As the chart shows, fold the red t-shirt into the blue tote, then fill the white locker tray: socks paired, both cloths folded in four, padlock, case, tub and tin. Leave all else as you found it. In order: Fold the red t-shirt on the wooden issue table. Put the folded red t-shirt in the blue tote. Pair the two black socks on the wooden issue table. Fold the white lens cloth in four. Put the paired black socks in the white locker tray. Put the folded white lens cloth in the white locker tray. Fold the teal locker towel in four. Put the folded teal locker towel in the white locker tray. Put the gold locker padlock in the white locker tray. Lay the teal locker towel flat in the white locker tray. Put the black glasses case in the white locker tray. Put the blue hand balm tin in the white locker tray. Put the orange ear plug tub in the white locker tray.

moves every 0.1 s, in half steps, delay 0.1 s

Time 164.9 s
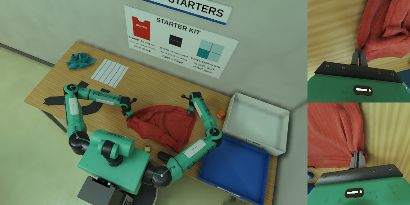C561 R586863423494599487539514591004e600780342 L462863413506600493561491421004e368789424

R495452482505500498500 L488454512508520506500
R495448478506500496500 L485448517506524505500
R494444471506500496500 L482446520504528502500
R494442466505500498500e516470470 L481444522502532501500
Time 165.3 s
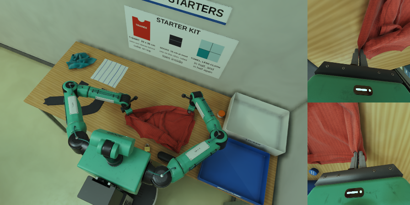C561 R585853419496600491539509592004e604774336 L460853416500600499549499413004e368782425

R494442466505500498500e515468467 L480444524502534501500e479470493
R494442466 L479442526502534501500
R494442466504500497500 L479442526500532500500
R495444464505500498500 L480444524500532500500
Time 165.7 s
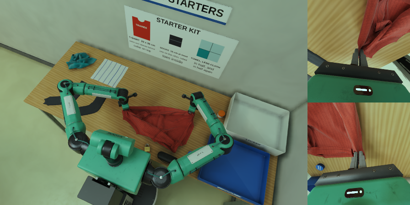C561 R584842413498600495539505592004e608768328 L456842422500600500527500404004e363776423

R493442464505500498500 L480444524500534500500
R493440464505500498500 L480442524500532500500
R491442463e507476470 L479442521500530500500
R487440461503500499500e506472468 L479440517502528501500
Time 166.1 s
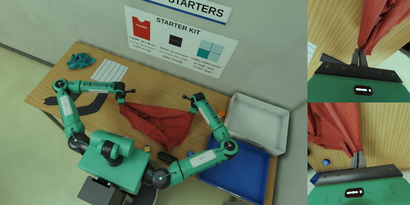C561 R583830406499600499539501592004e611763319 L452830427500600500504500400004e359772421

R484436457 L479440512502524501500
R482436454 L481438509500520500500e491472491
R482436454 L481436507500518500500
R481436451 L481436507500518500500
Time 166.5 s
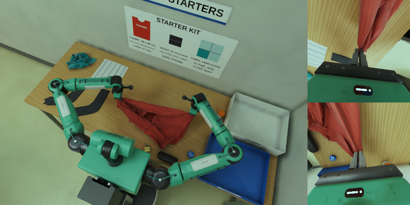C561 R580818397500600500539500592004e613758311 L448817430500600500486500401004e355767419

R481436451 L480438506500518500500
R480436453 L480436506500518500500
R480436453e500476471 L480436506500518500500
R480438453 L481436507502518501500
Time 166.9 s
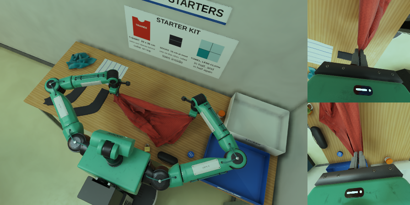C561 R576804388500600500539500592004e614755303 L444804432500600500474500403004e353762417

R481440456 L481442507502518501500
R486452465 L485452504500514500500
R489466475 L490468502499510502500
R495482487 L496484500
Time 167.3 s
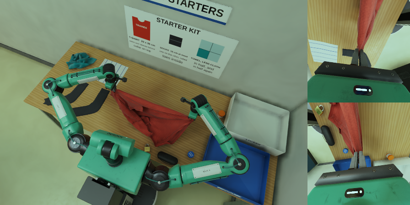C561 R572793379499600500539500592004e614751298 L441792433500600500462500407004e352759415

L498494499
hold
R499500497501500498500 L499498497501500498500
hold
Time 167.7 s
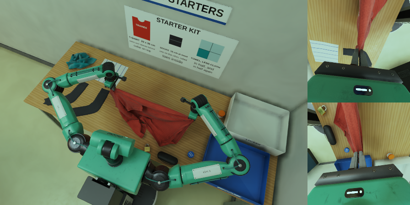C561 R571791378499600500539500592004e614751297 L440791434499600500461500408004e352758415

R499498497 L496498498
Le501492498
hold
R499494497 L499494497
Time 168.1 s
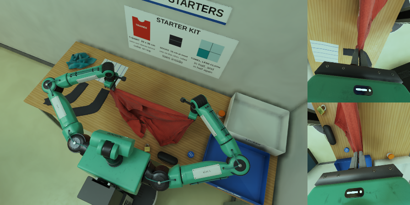C561 R571791378500600500539500592004e614751297 L440791434500600500461500408004e351758415

R499486497e498484504 L499486497e503490504
R498474499e498472504 L499474497e503478504
R498464499e500464504 L499466497e504466502
R499458497e500462504 L499458497e504460502
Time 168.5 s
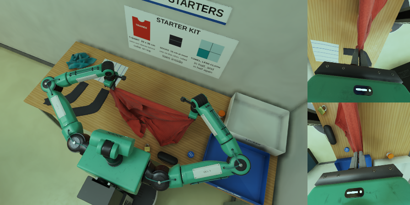C561 R571788378500600500539500592004e614748297 L440788434500600500461500408004e351755415

R501448498e498456504 L499448497e505454503
R499446497e498456504 L499446497e505456503
R499452497e498458504 L499452497e505460503
R499460497e500462504 L498460499e504462502
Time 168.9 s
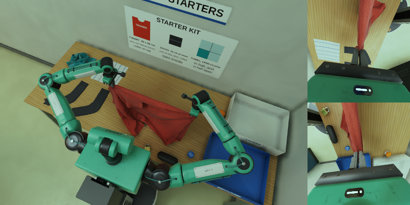C561 R571778378500600500539500592004e614739297 L440778433500600500461500408004e352746415

R499460497e500460504 L498460499e504462502
R499456497e500458504 L499456497e504460502
R499458497e500458504 L497456496e504460502
R499456497e500458504 L497456496e504458502
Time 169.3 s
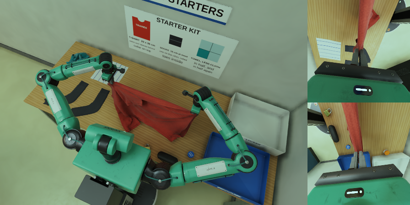C561 R571770378500600500539500592004e614731297 L440770434500600500461500408004e352738415

R499454497e500456504 L499454497e504456502
R499456497e500456504 L499456497e504456502
R499456497e498454504 L499454497e504456502
R499458497e498458504 L498458499e504460502
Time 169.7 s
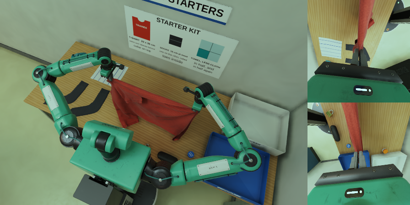C561 R571761378500600500539500592004e614721297 L440760433500600500461500408004e352729415

R499458497e500460504 L498458499e504462502
R499456497e500460504 L499458497e504460502
R499456497e500458504 L497458496e504460502
R499454497e500456504 L497454496e504458502
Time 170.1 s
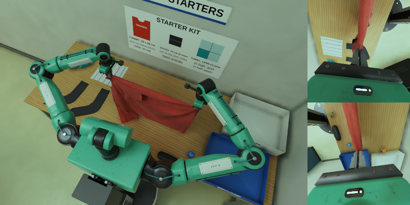C561 R571752378500600500539500592004e614713297 L440752434500600500461500408004e352720415

R499452497e500454504 L499452497e504454502
R499452497e500454504 L499452497e504454502
R499454497e500454504 L499454497e504454502
R499454497e500454504 L499452497e504454502
